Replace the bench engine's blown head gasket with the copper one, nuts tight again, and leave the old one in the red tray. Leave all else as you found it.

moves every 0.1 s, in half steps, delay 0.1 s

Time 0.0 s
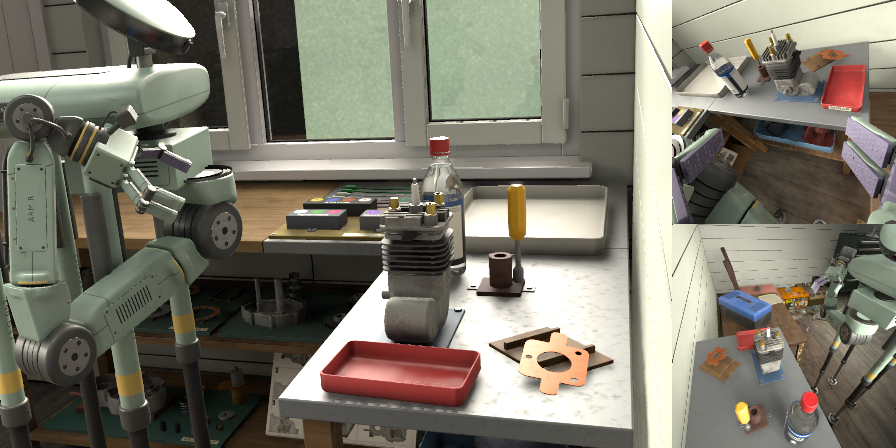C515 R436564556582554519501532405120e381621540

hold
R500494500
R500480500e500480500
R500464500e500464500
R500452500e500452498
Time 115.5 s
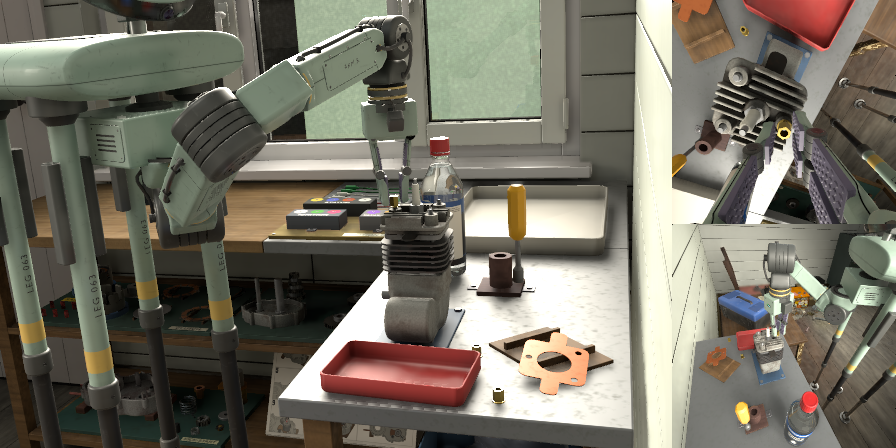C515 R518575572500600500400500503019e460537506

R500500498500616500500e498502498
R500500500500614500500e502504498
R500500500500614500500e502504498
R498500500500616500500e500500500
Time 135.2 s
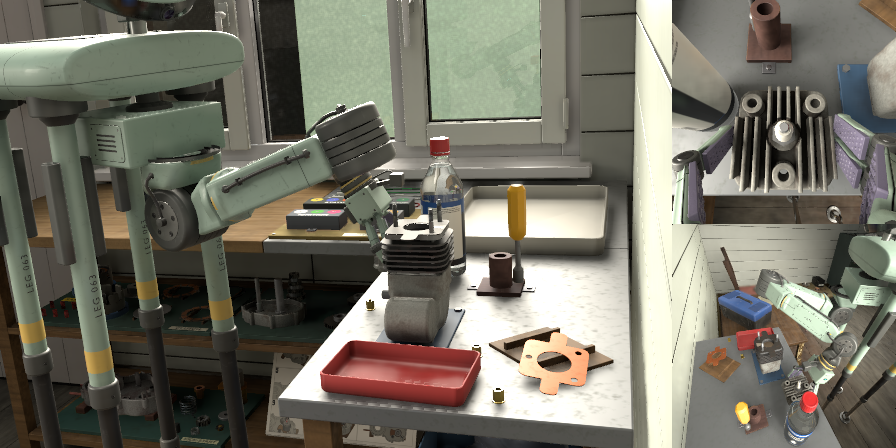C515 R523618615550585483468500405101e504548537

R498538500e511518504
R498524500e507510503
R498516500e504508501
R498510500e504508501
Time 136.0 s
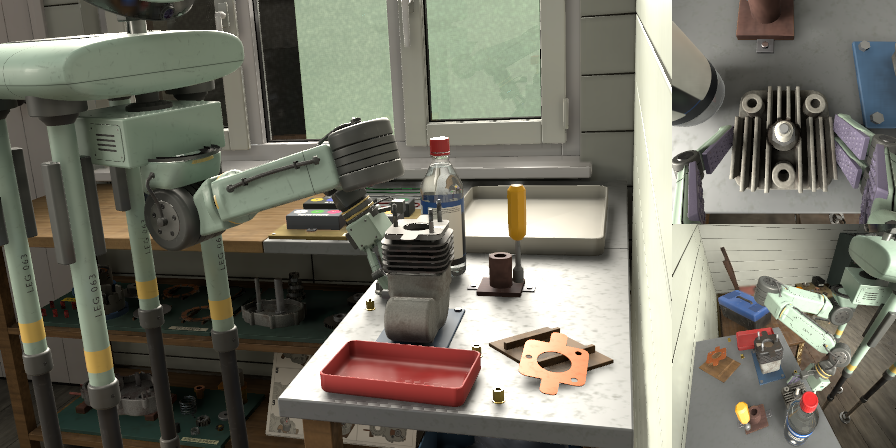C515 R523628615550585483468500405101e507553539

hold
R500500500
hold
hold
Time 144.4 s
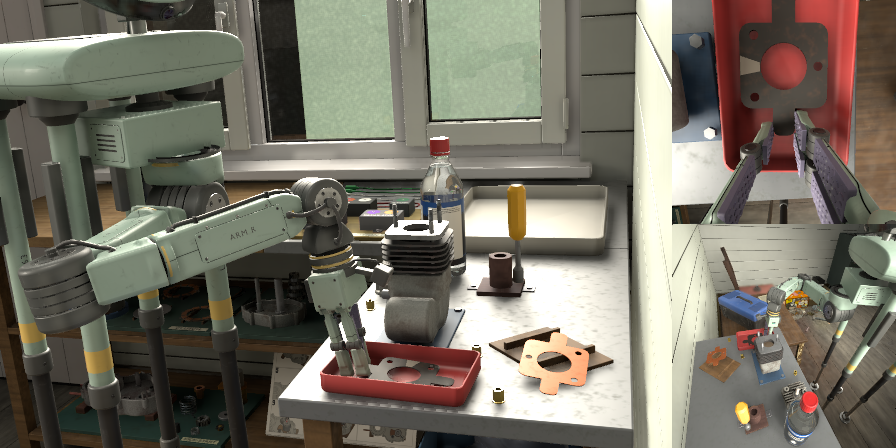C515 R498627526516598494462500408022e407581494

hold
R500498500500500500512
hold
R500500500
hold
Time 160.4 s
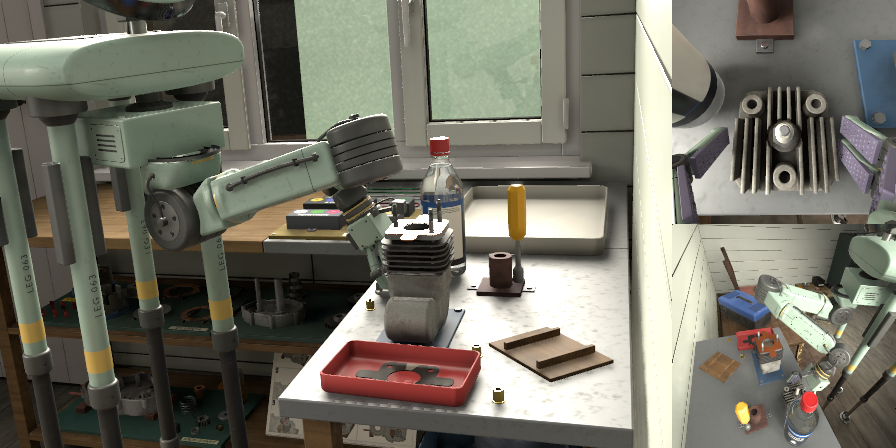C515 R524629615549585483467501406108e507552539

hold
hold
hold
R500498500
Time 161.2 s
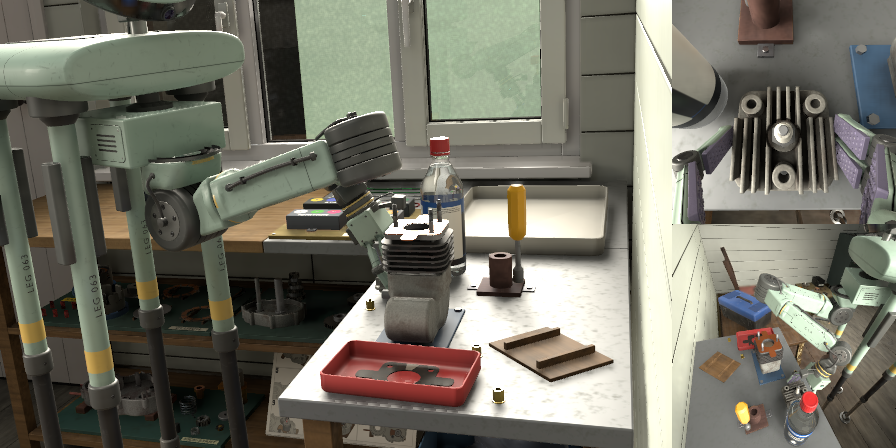C515 R524625615549586483467501406102e506550538

R501408494
R500398490e464456479
R501386482e458456474
R502378473e453462469
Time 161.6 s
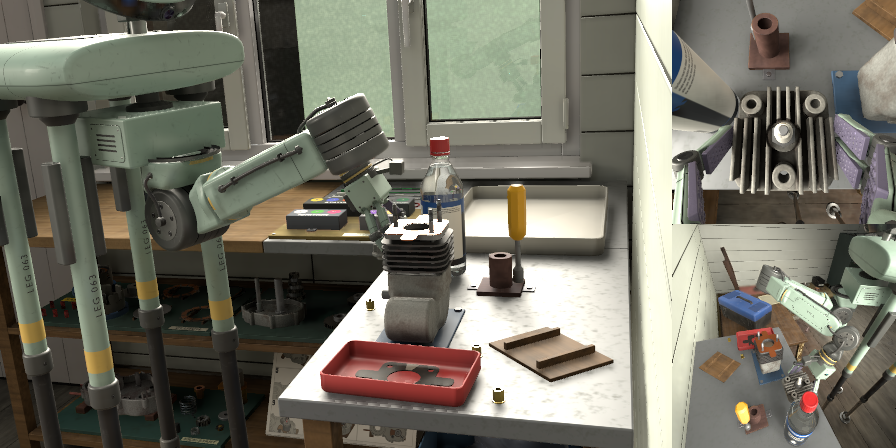C515 R524607614549586484467501406102e500543534

R502380459e449474459
R502388445e446486454
R503396427e440498442
R504412410e437514435
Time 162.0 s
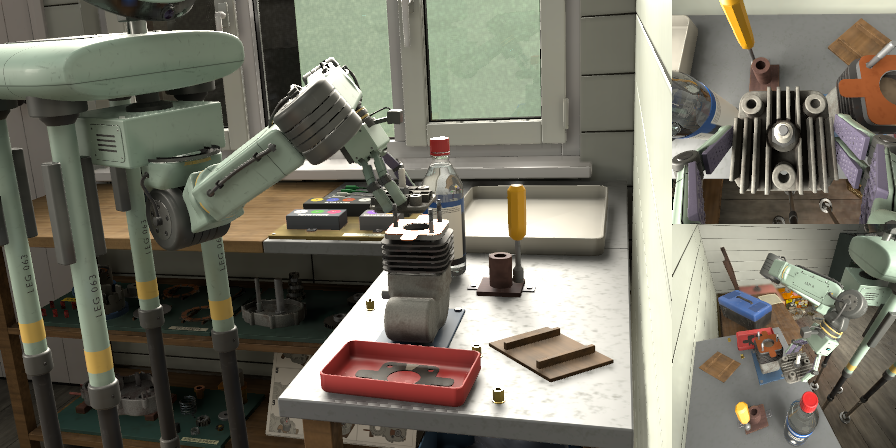C515 R524583606549586484467501406102e490538526

R506436398e434528429
R505456390e418526428
R504478396e409518435
R504494408e419522448
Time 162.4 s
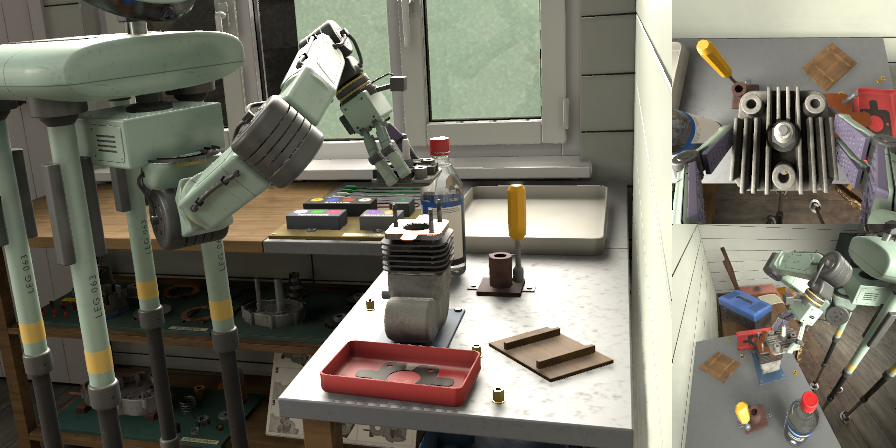C515 R525568583549586484467501405102e470543508

R503510429e431520458
R503518451e441508473
R500520474e461500486
R498518490
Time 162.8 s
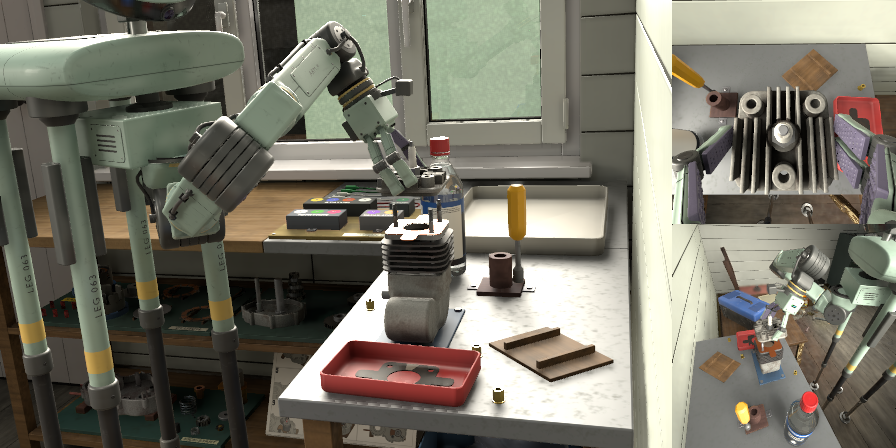C515 R526570570549585484467501406102e460546502

hold
hold
hold
R500498502
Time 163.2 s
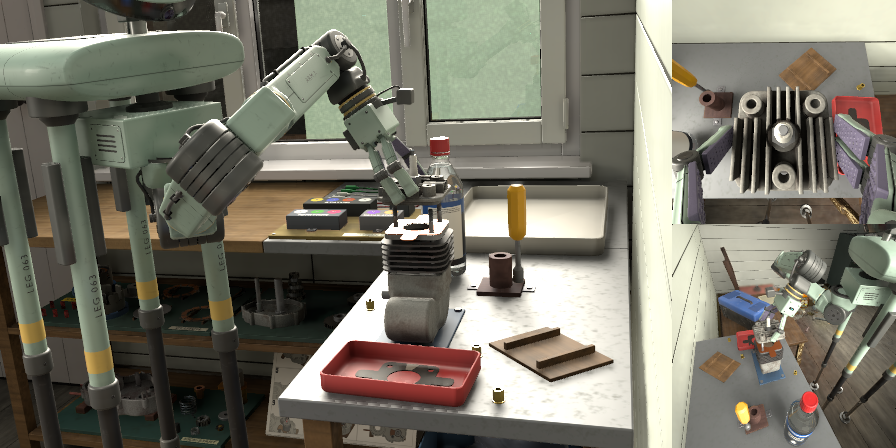C515 R526573569549585483467501406102e458546501

R500500502
R500502502
R500504500
R500506500
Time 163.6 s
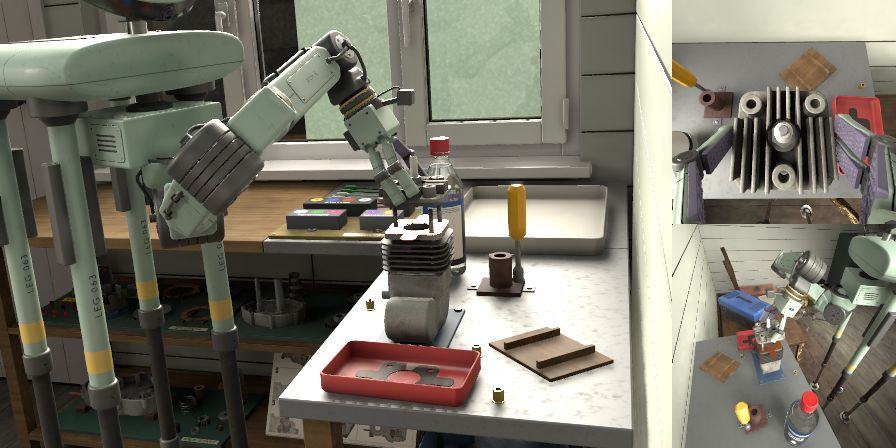C515 R526573569549585483467501406102e458547501

R500508500
R500510500
R498510500
R498508500
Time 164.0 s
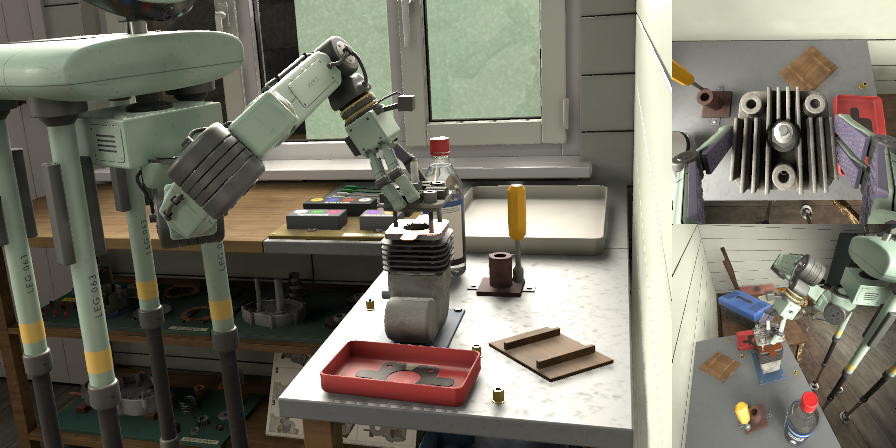C515 R526576569549585483467501406102e459548501

R500508500
R500508500
R498508500
R498508500
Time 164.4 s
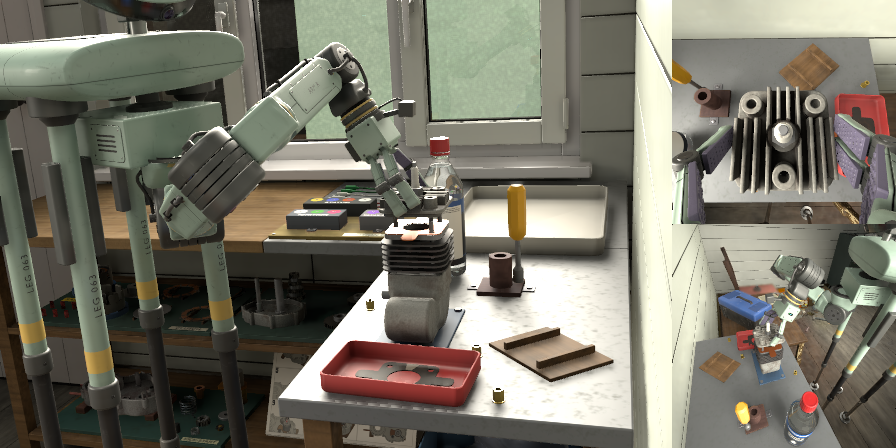C515 R526578569549585483467501406102e459549500

R500508500
R500510500
R498508502
R498508500
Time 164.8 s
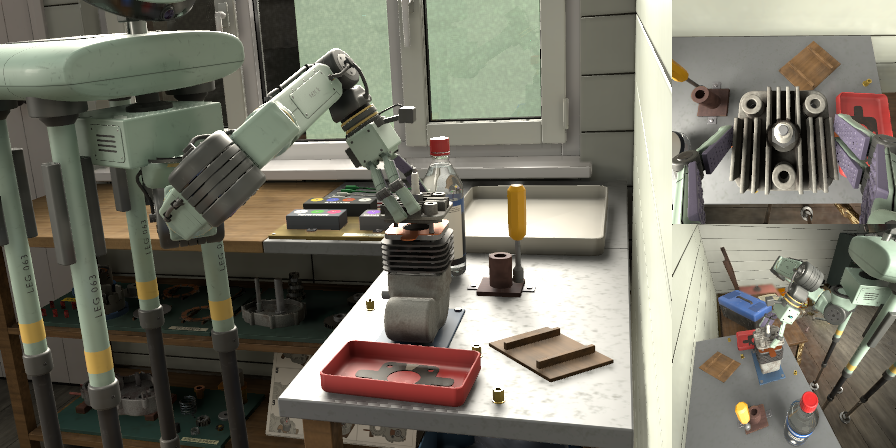C515 R526580569549585483467501406102e459550500

R500508500
R500510500
R498510502
R498508500
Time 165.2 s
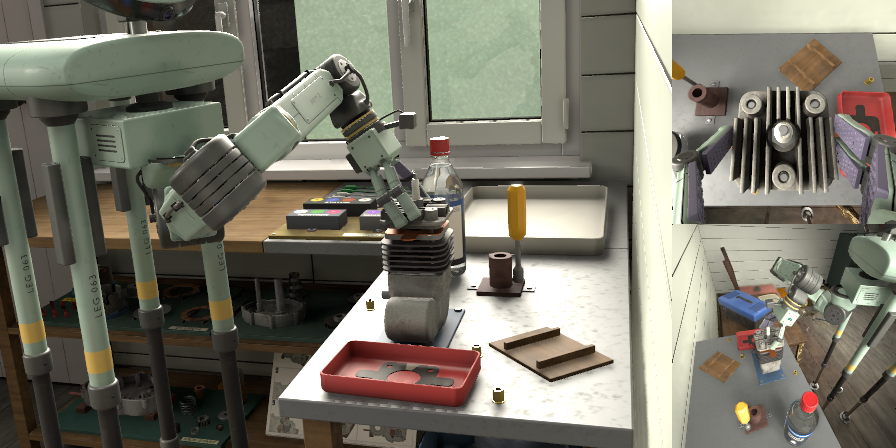C515 R526583569549585483467501406102e459551500

R500508500
R500508500
hold
R498502500500498500500
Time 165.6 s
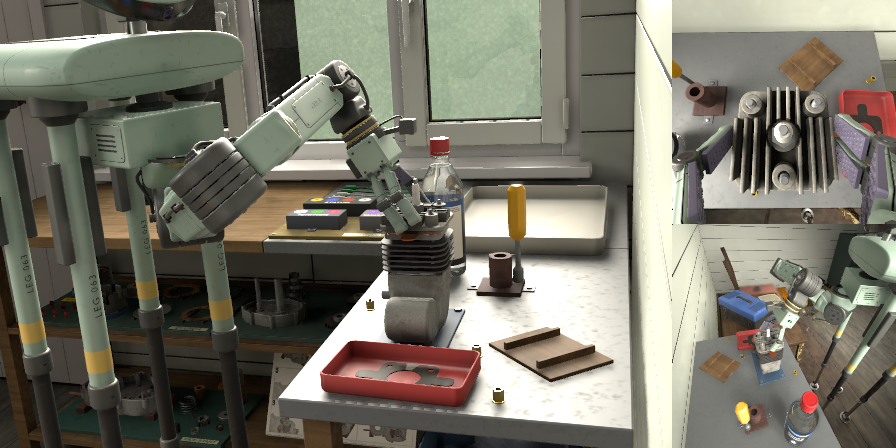C515 R526584569549585483467501406102e459552499

hold
hold
R500498500
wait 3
R500500500500500500518
hold
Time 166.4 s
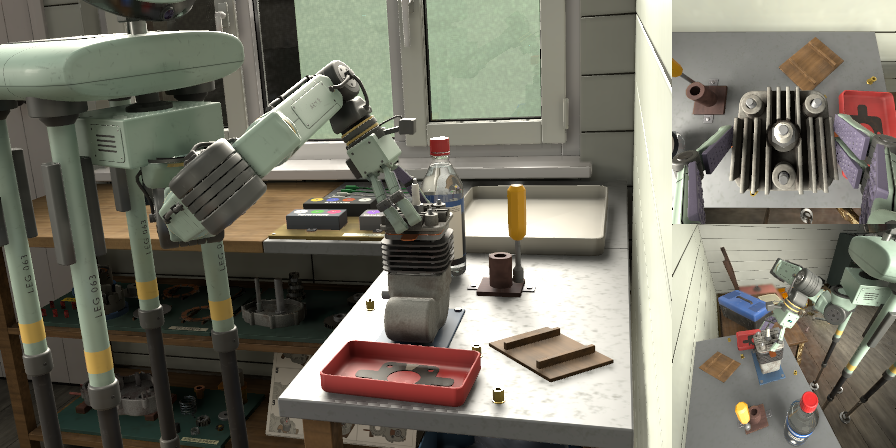C515 R526584569550585483468501405102e459552499

R500502500
hold
R498502500
hold
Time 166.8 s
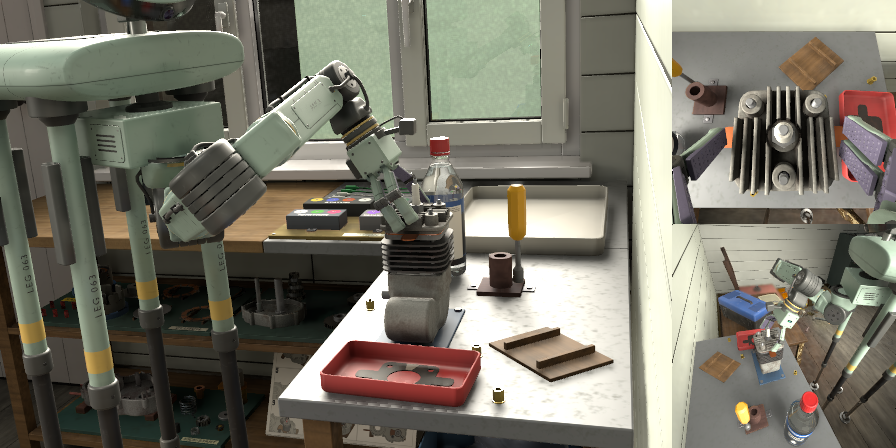C515 R526585569550585483468501405119e459552499

hold
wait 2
R494490503
R489478506
R481464507
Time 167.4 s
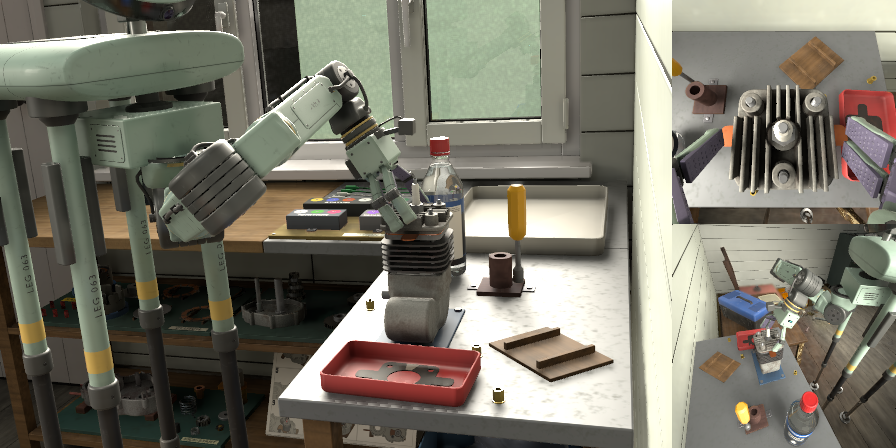C515 R525583569550585484468501405120e459551499

R475456508
R471450511
R471450511
R481466507
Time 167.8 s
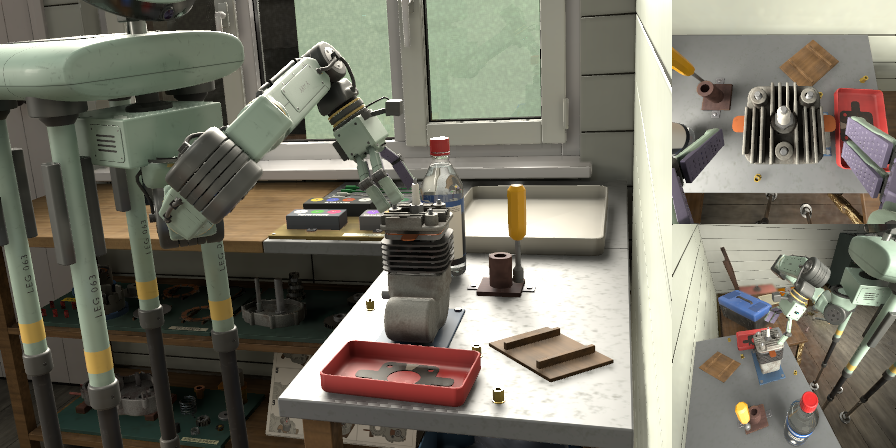C515 R521576571550585484468501405120e458548500

R492486503
hold
hold
R490502516508514501460
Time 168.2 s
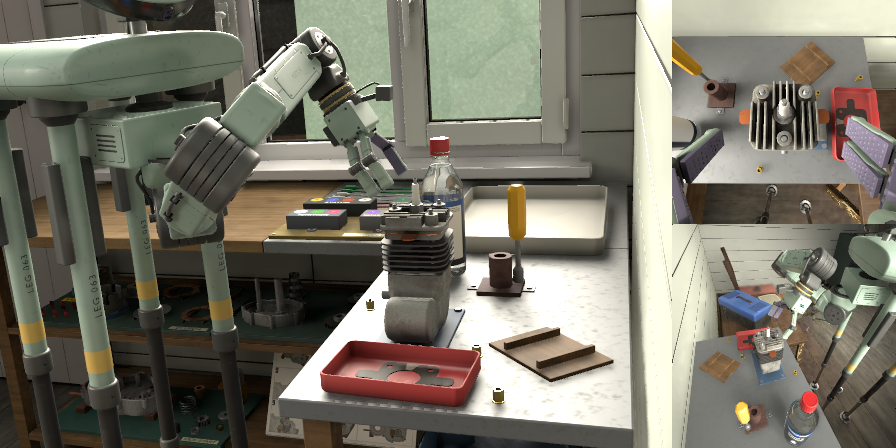C515 R518571572550585484468501405120e458546501

R481502535519530503460e507464519
R475506550529548506460e508450527
R470512555538564508460e509448529
R466530558544582511460e525466529
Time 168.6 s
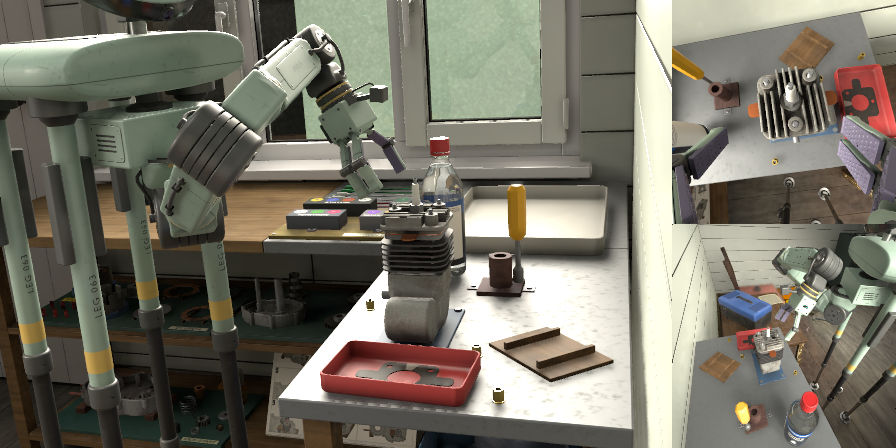C515 R515571578545588484450510414110e459540505

R468548558547592515460e552500522
R473572551543600518460e561522515
R476590544539604518460e560536509
R481604531531598519460e557556499
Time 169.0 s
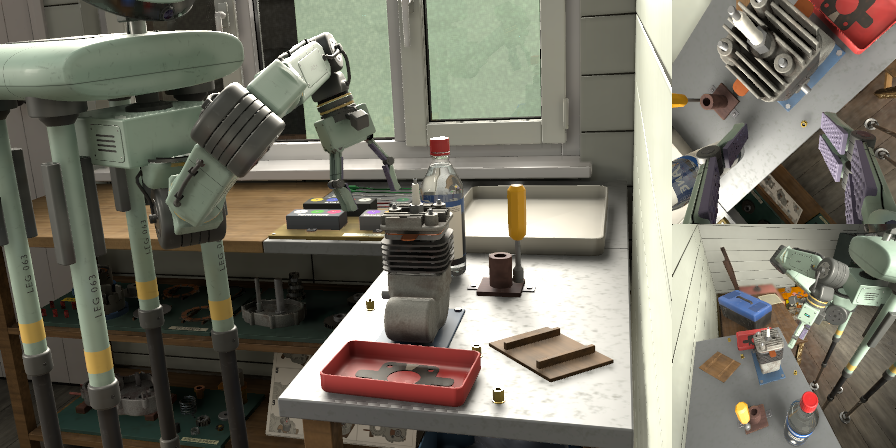C515 R508581590527596490408522468074e467537510

R485612523525594518460e544554495
R490614516519584519467e523536494
R495604507515570516500e507522495
R498590500510556513500
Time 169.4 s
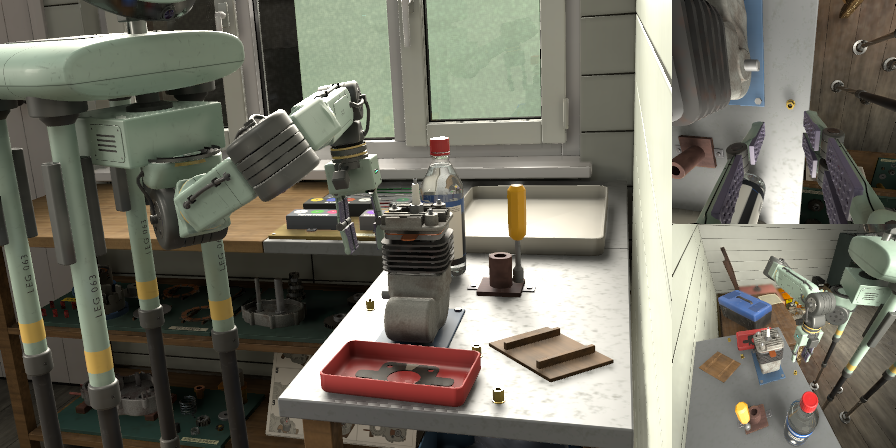C515 R505604595508600496407509536038e476546510

R501572496505544509500
R503544493503524506500
R505520493
R503506495
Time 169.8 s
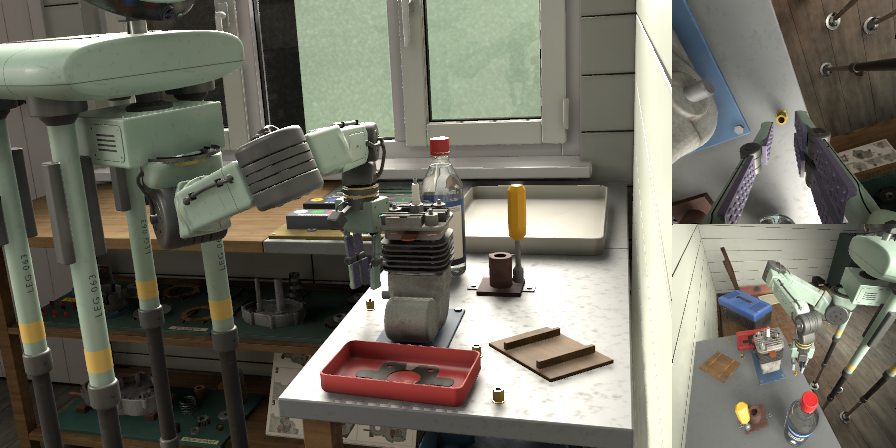C515 R505620594500600500423500564023e478550509

hold
hold
hold
R500516500
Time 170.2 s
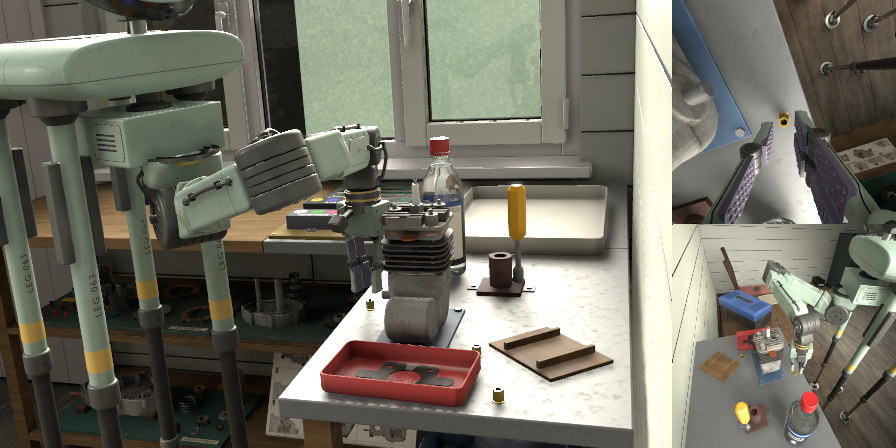C515 R505621594500600500423500564023e477551508

R500534500
R500538500
R500530498
R500516500e500500500
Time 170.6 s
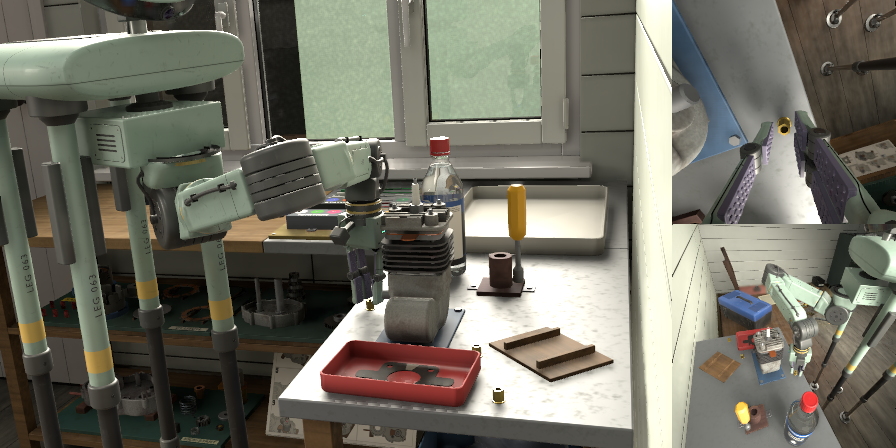C515 R506627594500600500423500564023e479554508

R500506500
hold
hold
R500500500500500500486
hold
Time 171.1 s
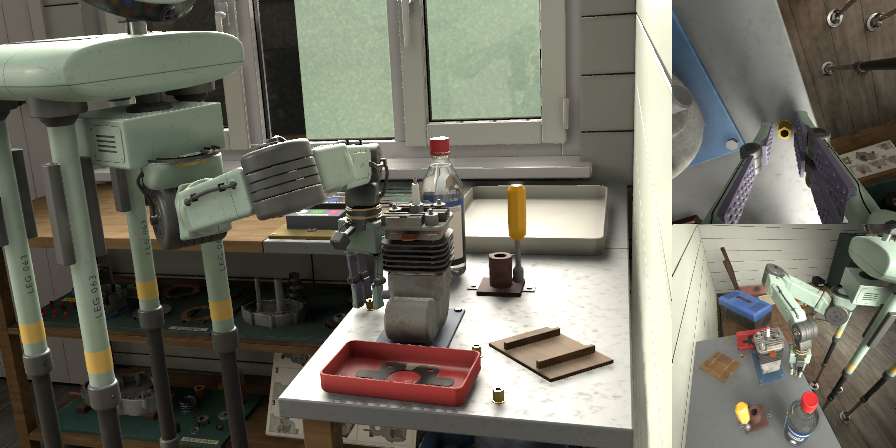C515 R506628594500600500423500564023e479554508

hold
hold
hold
hold
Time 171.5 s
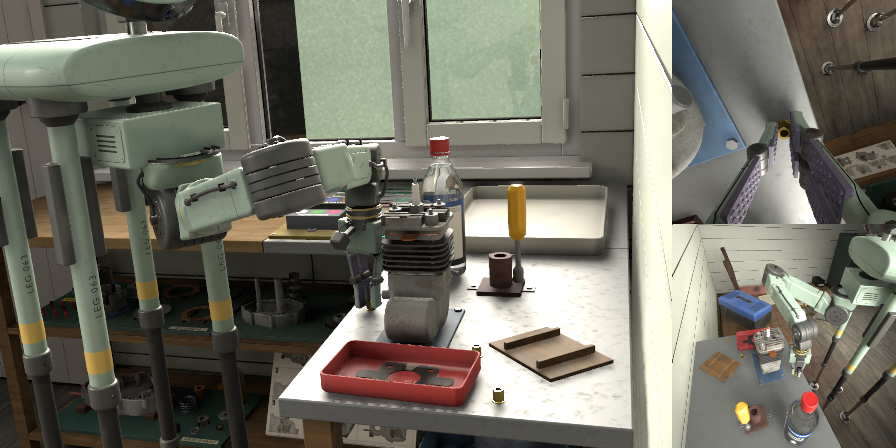C515 R506628594500600500423500564013e479554509

R500496500500500500496
R500480500
R500460500500498500500
R500438498500480500500
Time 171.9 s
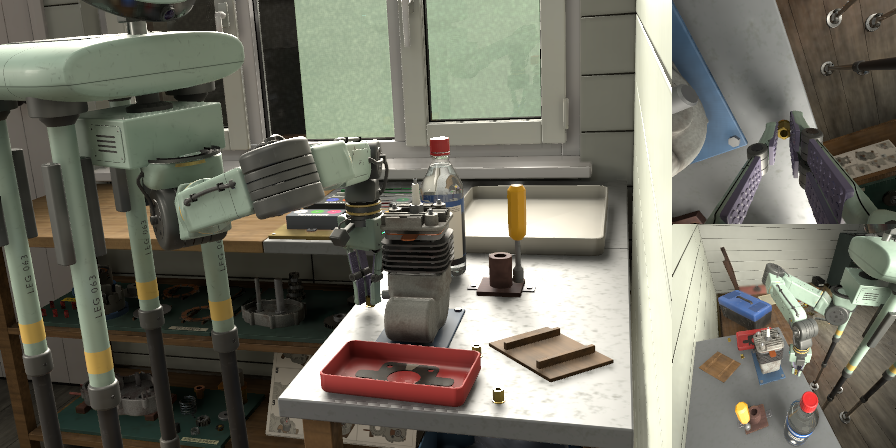C515 R506625594500600500423500564012e478553508

R500420498500456500500
R502404498500438500500e492488499
R504392497500428500500e498490502
R505382493498416500500e509496507
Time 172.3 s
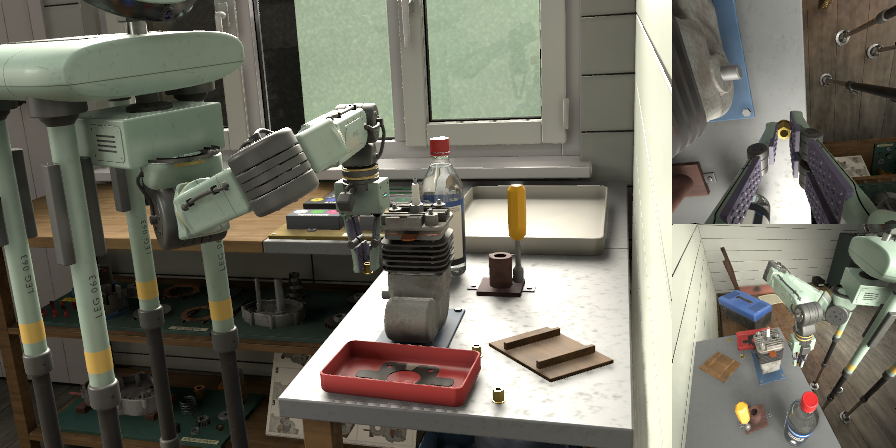C515 R506608593501600500406500535012e476551508

R505382491498410500500e520506509
R506384487498402502500e514490512
R509390482498398502500e504474514
R513398478500392500500e492462511
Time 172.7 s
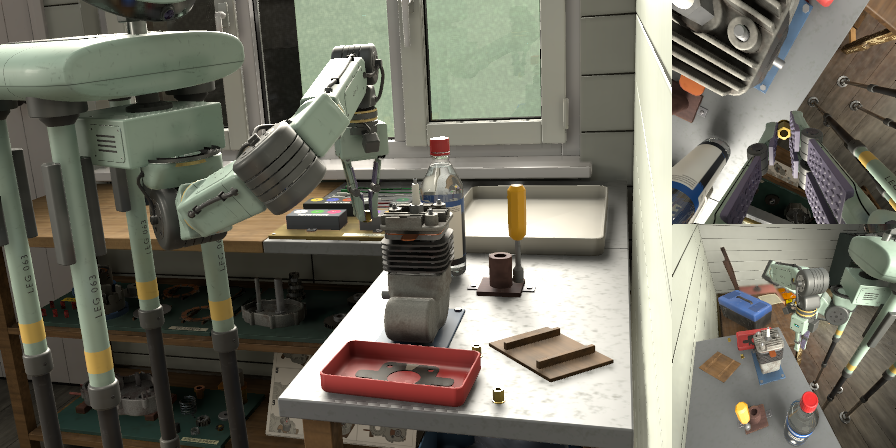C515 R507583591500600500405500470012e478550509

R512410476500392500500e489464510
R516422471500392500500e489470508
R517436469498392500500e487474506
R521448464498392498500e484480502
